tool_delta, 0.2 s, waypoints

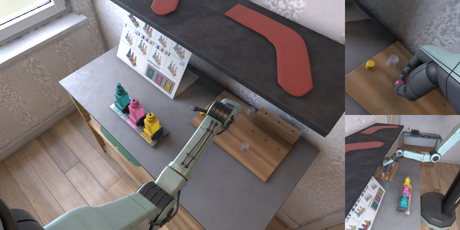R 197 859 537, 1 100 2, 55 -2 83, 5, tips 19 38 149, 21 70 150, 8 52 89, -14 48 79. Base. Camera 888, -1 83 55, 100 1 0

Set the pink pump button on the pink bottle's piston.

R500500500500500500495t501510497i502490497m500500496r500500496 B500500500
